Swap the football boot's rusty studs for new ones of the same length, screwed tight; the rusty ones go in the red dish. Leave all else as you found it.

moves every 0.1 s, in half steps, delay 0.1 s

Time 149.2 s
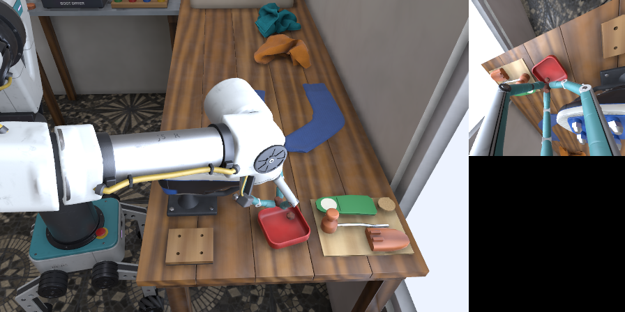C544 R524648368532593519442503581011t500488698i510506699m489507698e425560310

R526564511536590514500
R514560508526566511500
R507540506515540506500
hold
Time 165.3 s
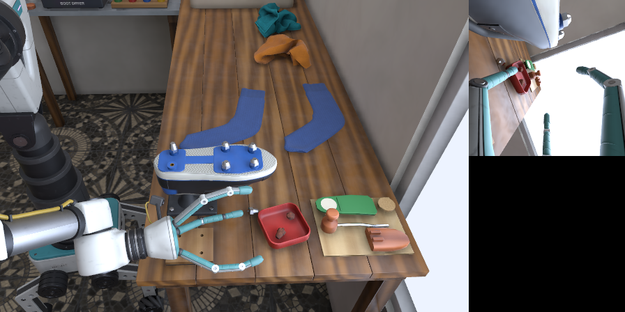C544 R507653360597501526520435427139t500424700i566538700m434538700e399579299

Rt500511500i490494500m510494500
Rt500511500i490494500m510494500
Rt500511500i490494500m510494500
R499496498t500511500i490494500m511494500 B500501500
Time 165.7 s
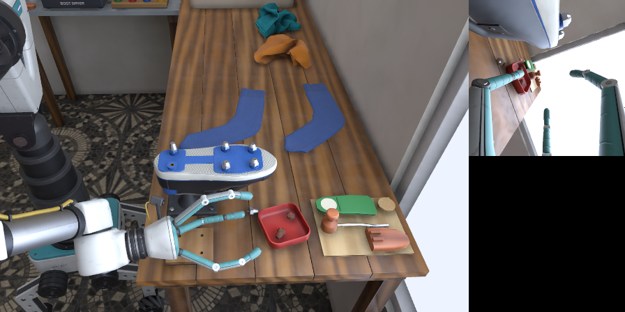C544 R507653360597501526520435427105t500441700i551529700m449529699e399579299

R499496496t500511500i490494500m511494500 B500503500
R500496492t500512500i489494500m510494500 B500505500
R501496490t500512500i489494500m510494500 B500506500
R502496486t500512500i489494500m510494500 B500508500
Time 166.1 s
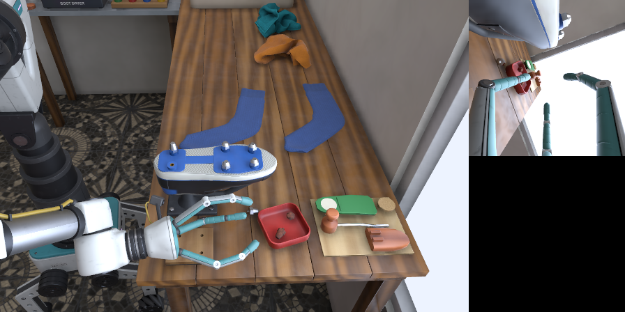C544 R507653360597501526520435427078t500454700i539522700m461523699e398579300

R501498480t500512500i489494500m510494500 B500509500
R502498478t500512500i489494500m510494500 B500510500
R503498474t500513500i489494500m511494500 B500511500
R505498472t500503499i497498499m503499499 B500512500
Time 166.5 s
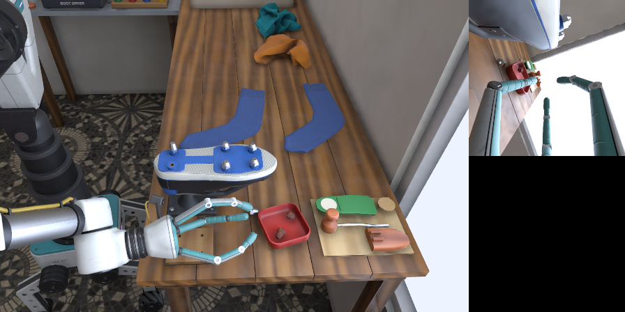C544 R507653360597501526520435427043t500473700i524514700m475514700e396578305

R506496469t500509497i489494497m511494497 B500513500
R505496466t500503500i497499500m503498500e488500499 B500514500
R506496464t500505499i494497499m506497499 B500515500
R506496462t500498502i503501502m498501502 B500516500
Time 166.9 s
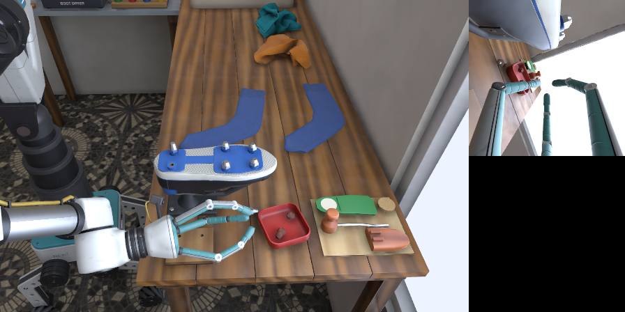C544 R507653360597501526520435427029t500479699i517510698m482511698e393577311

R506496462t500499501 B500516500
R507496460 B500516500
R507498460 B500516500
R507498460 B500516500
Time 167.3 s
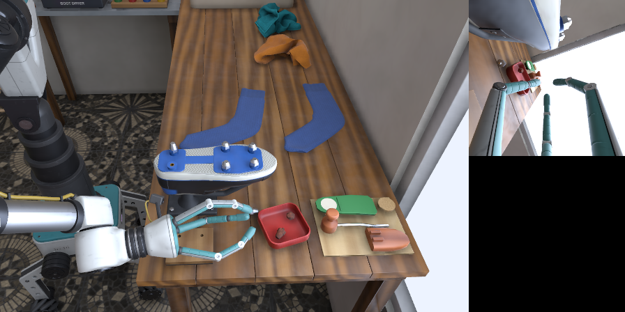C544 R507653361597501526520435427032t500478700i519511700m480512700e390575318

R507496460 B500516500
R507496460 B500516501
R506496462 B500515501
R506496464 B500515500
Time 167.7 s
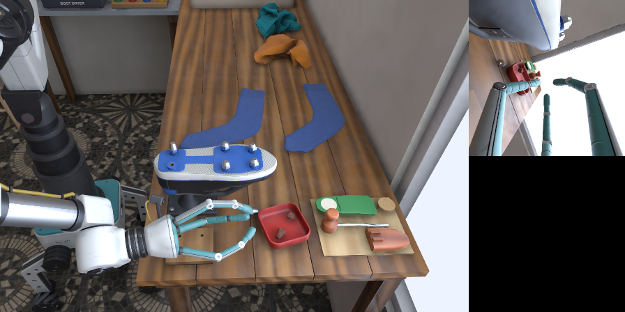C544 R507653361597501526520435427032t500478700i519511700m480512700e389575325

R506498464 B500514500
R505496468 B500513500
R506498471 B500512500
R505498472 B500511500
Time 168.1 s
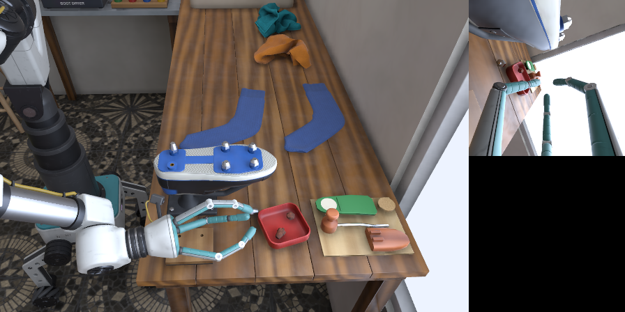C544 R507653361597501526520435427032t500478700i519511700m480512700e388574329

R504498476 B500509500
R502496478 B500508500
R501496482 B500507500
R500496485 B500506500
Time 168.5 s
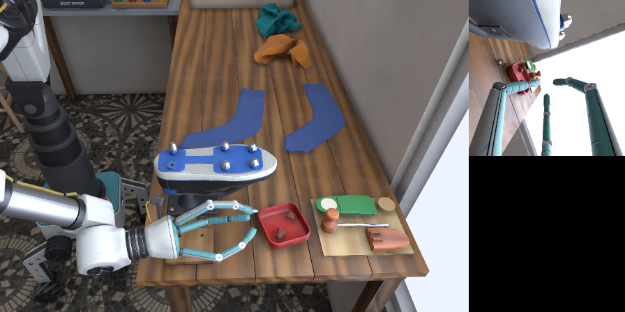C544 R507653360597501526520435427032t500478700i519511700m480512700e387574334

R500496492 B500504500
hold
R501498498
hold
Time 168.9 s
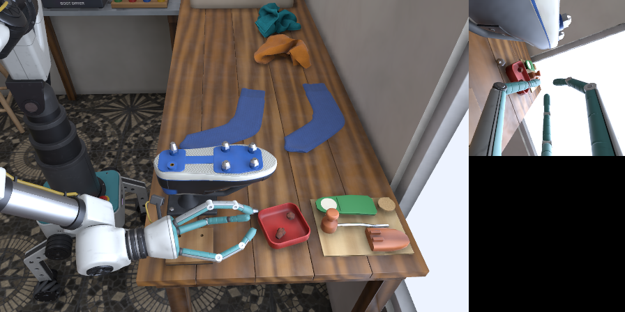C544 R507653360597501526520435427032t500478700i519511700m480512700e387574335

hold
R498496501
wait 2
R496504514496492514500
R495512526493484527500
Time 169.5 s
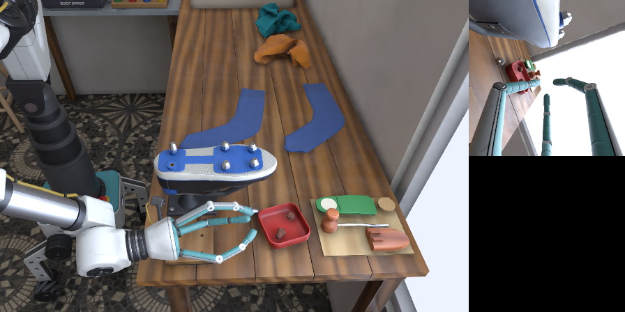C544 R508653360597501526520435427032t500478700i519511700m480512700e386574335

R493518535490478539500
R491522541488472542500
R493524542490470545500
R495526540490466545500
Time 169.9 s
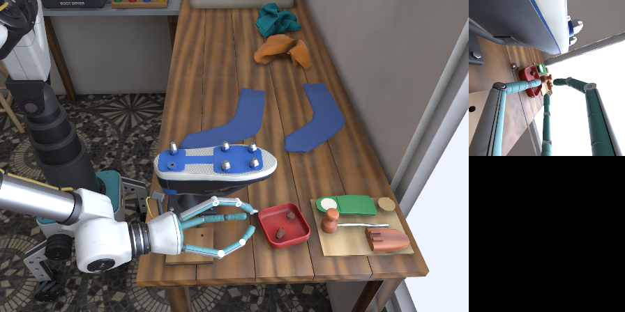C544 R507657365591519536540437433032t500478700i520511700m480512700e383569336

R496526538492466544500
R496528538493466540500
R496526536496468536500
R495524532498472529500
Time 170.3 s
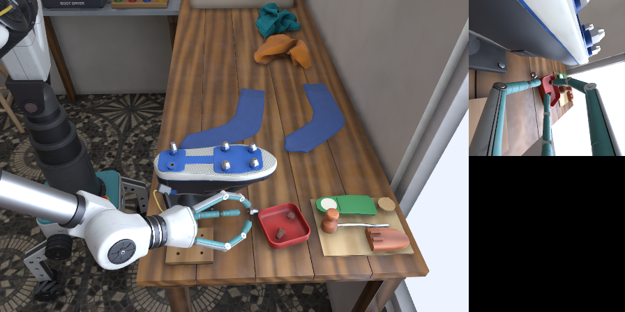C544 R505663373575543551566448447032t500478700i520511700m480511700e386566336

R494516521499482518500
hold
hold
hold
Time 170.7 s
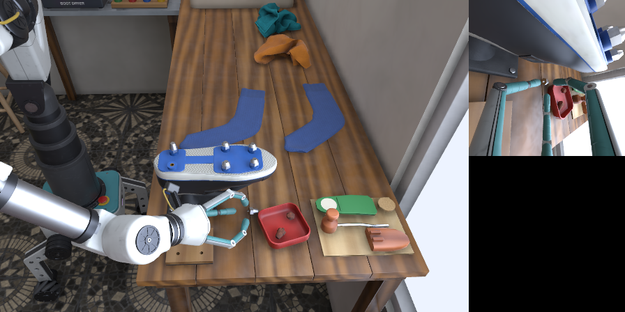C544 R504668377562552559579457456032t500478700i520511700m480511700e392566337

hold
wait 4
R508504510500498500500
R518514519
R526522528501496502500
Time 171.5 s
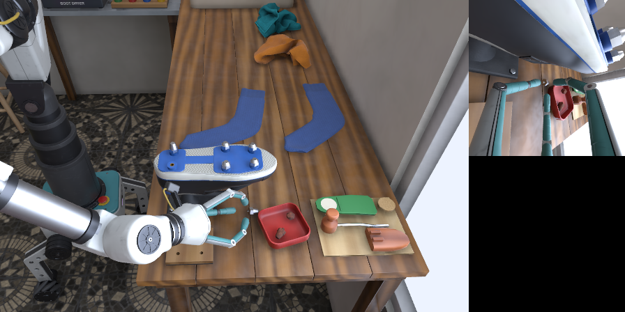C544 R505668378561552560579457457032t500478700i520511700m480512700e393568337

R528522528
R524520527500498500500
R518516524t500503500i497498500m503498500
R512510516t500503499i495498499m504497499
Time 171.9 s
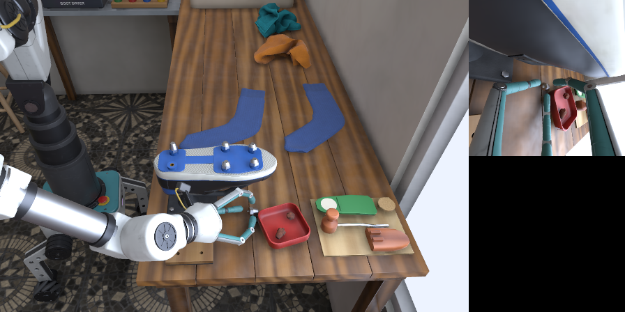C544 R510673382560552561580458458032t500478700i519511700m480511700e396575337

R506506510t500508498i490495497m510495497
Rt500510497i487493496m512493496
Rt500504499i495497498m505497498
Rt500501500i500500501m501497500
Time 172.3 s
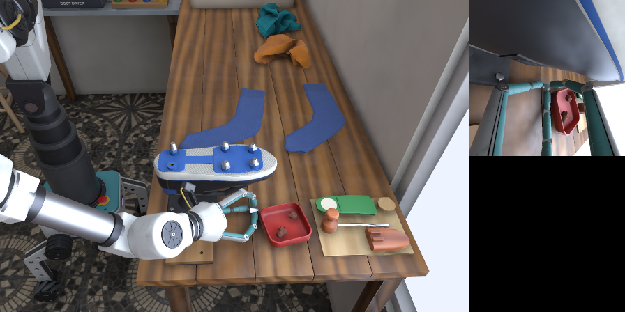C544 R511674384560552561580458458014t500485698i510506697m489508698e397576337

Rt500503500i499500500m502496499
Rt500504499i497498499m504495498
Rt500502500i500499500m502497499
Rt500503500i499499500m503496499
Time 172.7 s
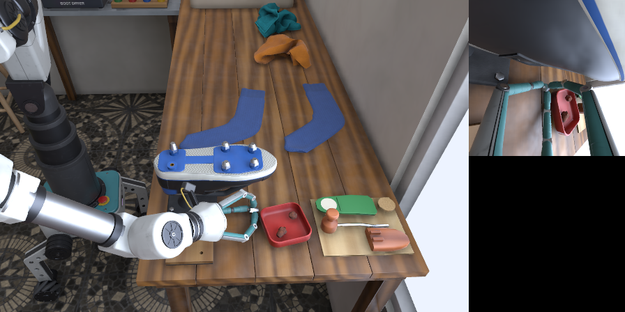C544 R511674384560552561580458458013t500485698i509506697m488508698e397576337

Rt500504499i497498499m505495498
Ri496498498
Rt500506498i495497498m507493498
hold
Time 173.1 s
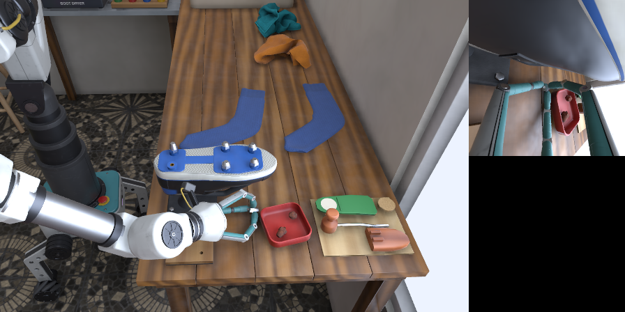C544 R511674384560552561580458458013t500485698i509505697m488508698e397576337

R496496501
R491494495t500506498
R484490489t500507498m507493497
R475482477i495497499
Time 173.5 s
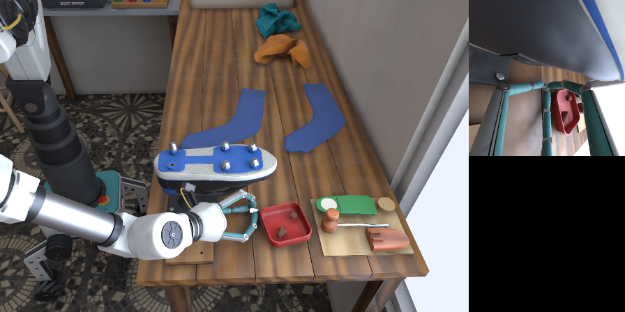C544 R511674383560552561580458458012t500486698i508505697m489507699e397576337

R467474468497498497500
R465472460483488487500i494497498m508492496
R470472459465472476500
R485476463443456464500t500508498
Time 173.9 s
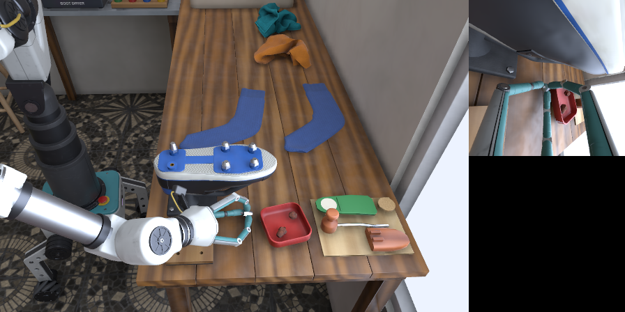C544 R506671378560553560580455461012t500486698i508505698m489507699e394570337

R499480466427442457500
R507484473418434457500m509492496
R513486475416430459500i493496497
R514488479417426463500m510491496
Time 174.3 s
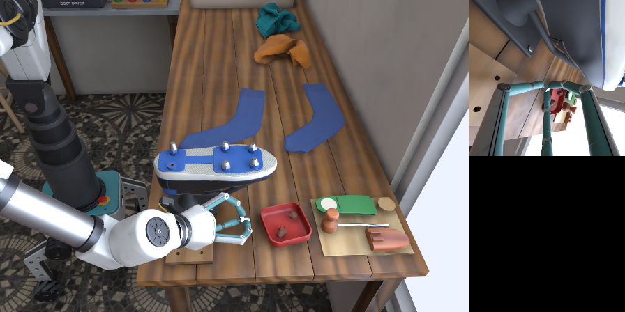C544 R505668371554564555569429514012t500486699i508505698m489507698e394564338

R513490481420422466500t500509497
R511492482421418470500
R511492484424416473500
R510492486427412478500i492496497m511490495e533506507
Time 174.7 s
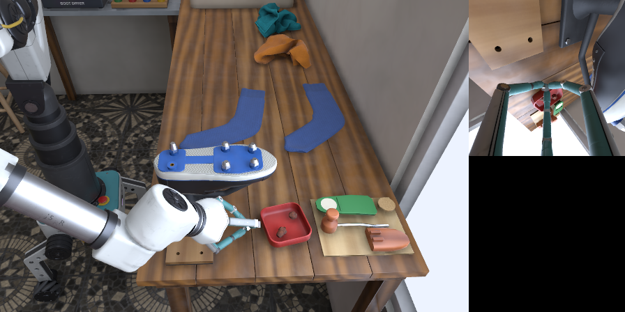C544 R507668367545578544535439572012t500486698i508505697m489507698e398562339

R509494488431408481500e535510507
R509496488434406484500
R507498489435404489500
R506496491438402491500
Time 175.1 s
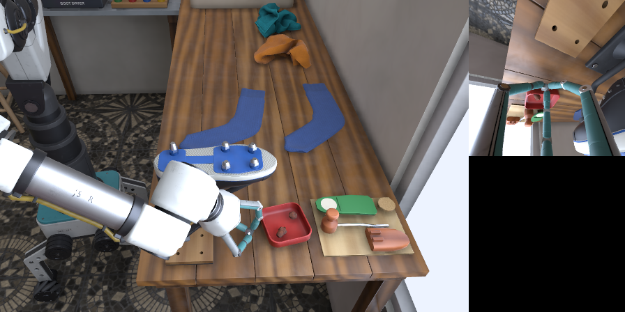C544 R509669364534589531482474595012t500486698i508505697m488507698e404562341

R506496491441400496500
R508496494446398500500
R507498496449396503500
R507498498452394508500
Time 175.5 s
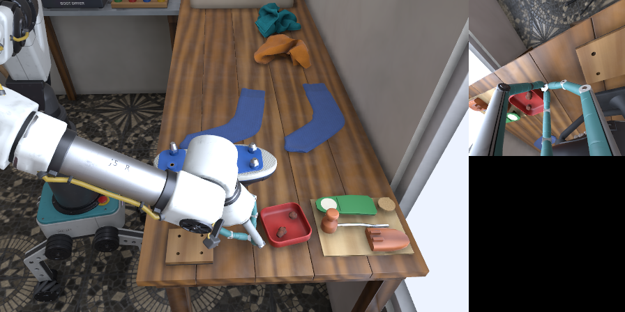C544 R509669361524596518436502577012t500486698i508505697m488507698e411560344

R506498500455392513500
R506498500460392516500
R507498498463392521500
R507498498468390525500
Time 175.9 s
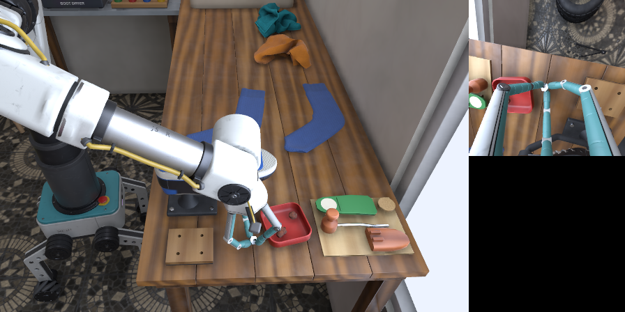C544 R510670359509600500402509515012t500486698i508505697m488507698e425554353

R507498498472390528500
R507498498475390532500i493496498
R507496496478390535500
R507496496483390539500
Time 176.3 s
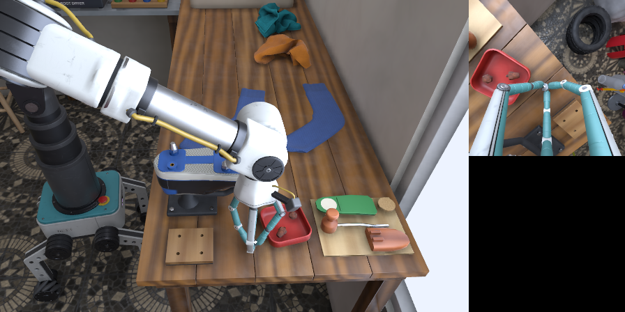C544 R511670358498599487409493459012t500486698i508505698m488507698e434553359

R505498495487394540500
R503502497493410533500
R502506499497430526500
R498506499500458516500
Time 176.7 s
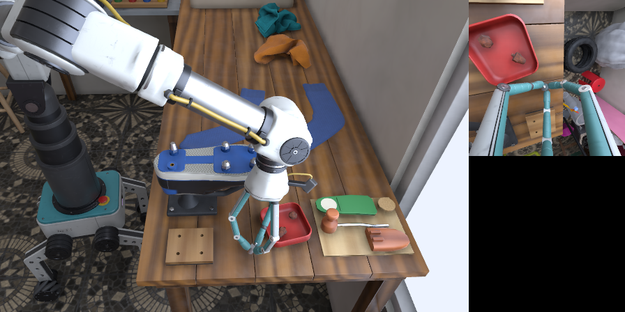C544 R512670356487596474458471414012t500486698i508505698m488507698e444554368

hold
R498498501
hold
hold
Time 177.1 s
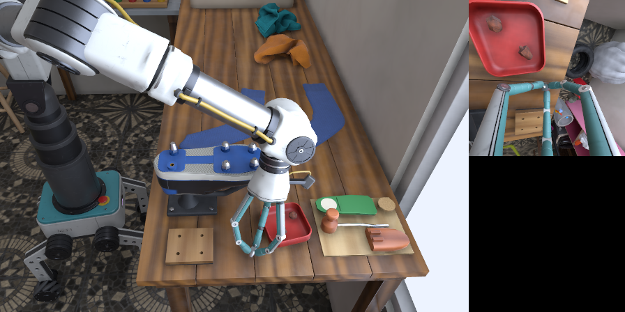C544 R512671355486595472471469409012t500486698i508505698m488507698e445555369

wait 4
R498500501501484502500
R498504501504472507500
R498504501504474507500
R498504501t500507498i495497498m509492496
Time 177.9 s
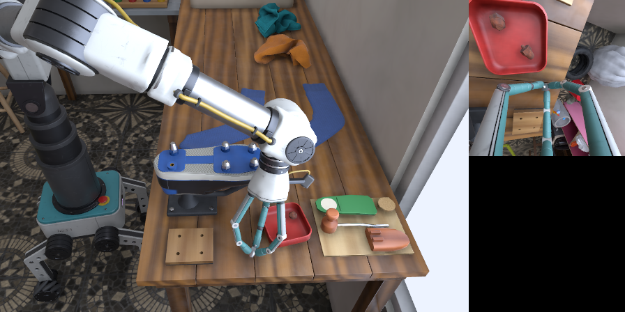C544 R512671355486595472478470407012t500486698i508505698m488507698e444555369

Rt500502499i498499499m503497499
Rt500499500i501500500m499500500
Rt500499500i501501500m499501500
Rt500499500i502501500m498501500
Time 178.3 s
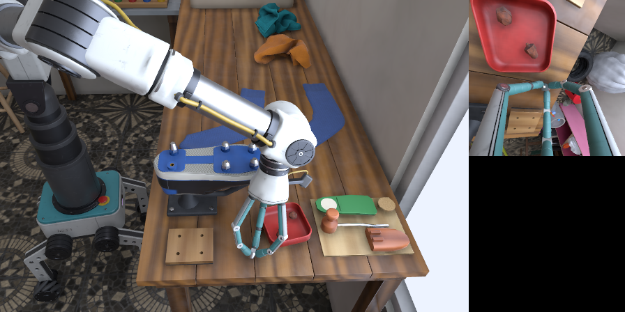C544 R512672355486595472484470406014t500485699i508505698m488507699e445556369

Rt500498500i502501500m498501500
Rt500496500i504502500m497502500
Ri507504500m497502500
Ri507503501m497501500
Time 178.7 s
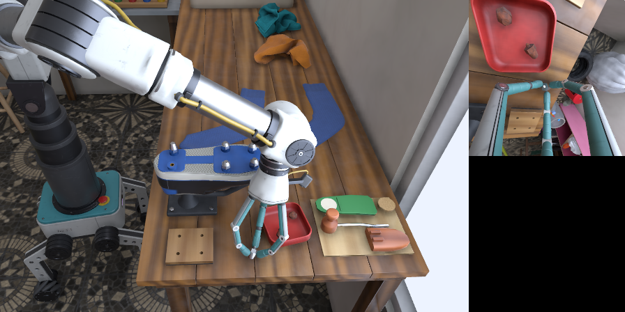C544 R512672355486595472484470406020t500482699i511507698m485509699e445556369

Rt500499500i505502501
Rt500499501i502501501
Rt500499501m499501501
hold
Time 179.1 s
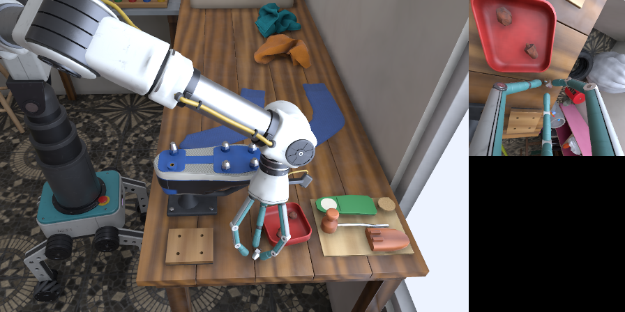C544 R512672355486595472484470406028t500479699i518510699m482510699e445556369

hold
R497470503501502496500t500501500m501499500
R495446503503504488500t500505499i495497499m506496498
R488442492512508472500t500501500i499500500m501499500
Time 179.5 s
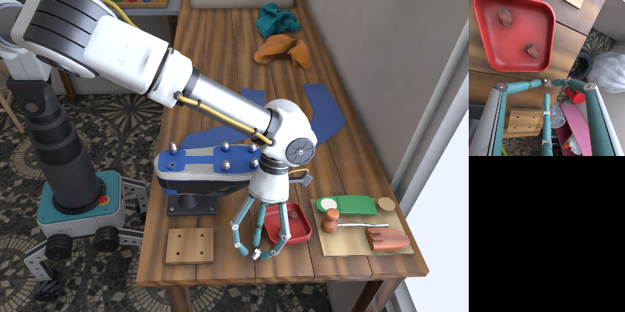C544 R512669356488596473483471406026t500481699i517510699m483510699e442554367

R477458479522512458500
R472478472532514453500i502501501
R473490470537514454500e347588378
R478496475535512462500e360626396
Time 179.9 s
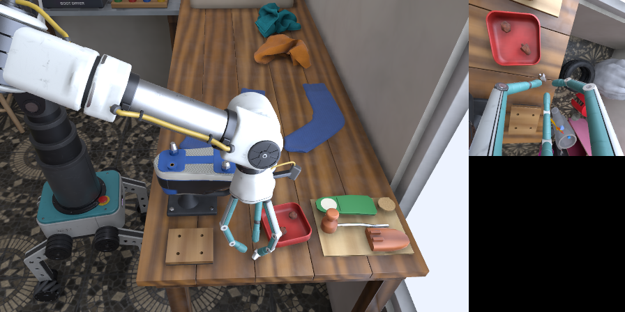C544 R510664352508599485472488405027t500480700i517510700m483510700e426553354

R485502488530508473500e389664420
R491500495527504478500e412696449
R489500493526506482500e426694476
R482500481530508481500
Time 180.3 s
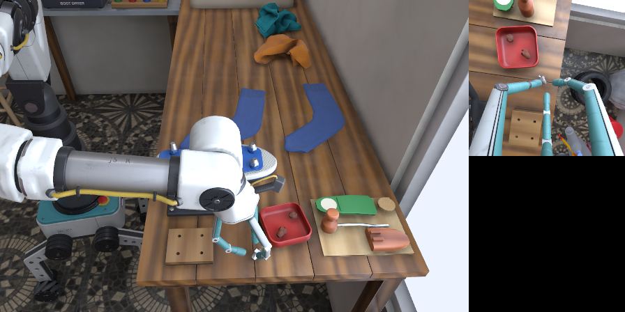C544 R510664351526596505468513406027t500480700i517510700m483510700e402588338

R474502472539510479500
R476502467550510476500
R476506465558508476500
R480506466562508479500
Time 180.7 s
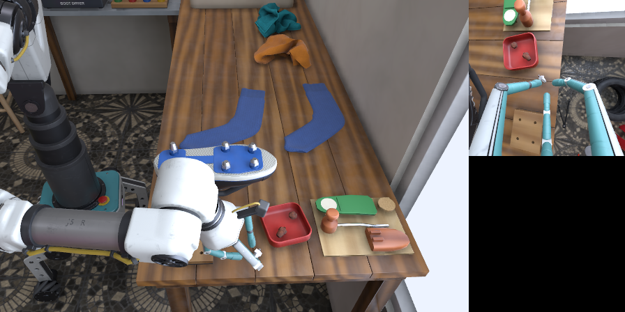C544 R507664347539588528466542416027t500480700i517510700m483510700e391612340

R483508471564506484500
R486510474566504487500
R489512478565502491500
R495516488557500495500
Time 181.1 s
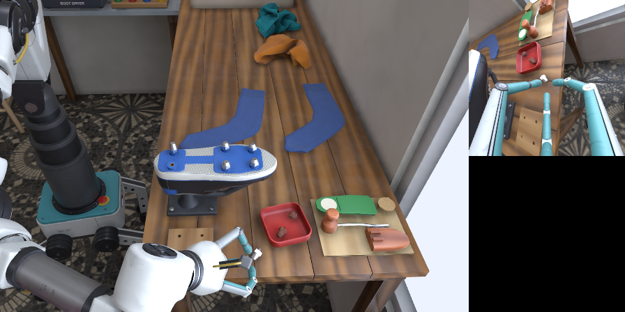C544 R506665344546571554468570436027t500480700i517510700m483510700e390621344

R503518505540500496500
R508516517525500499500
R504510516
hold
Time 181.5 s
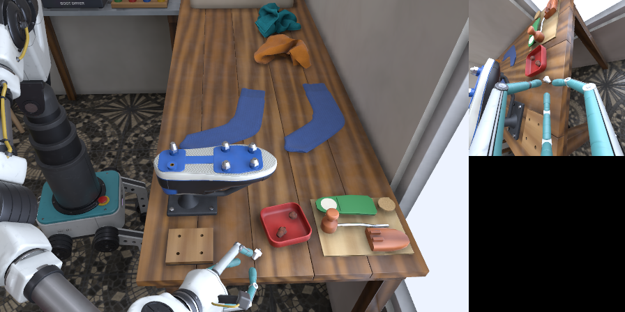C544 R507668345547555569470584454027t500480700i517510700m483510700e398626348

hold
hold
hold
R497496503
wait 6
R495496503
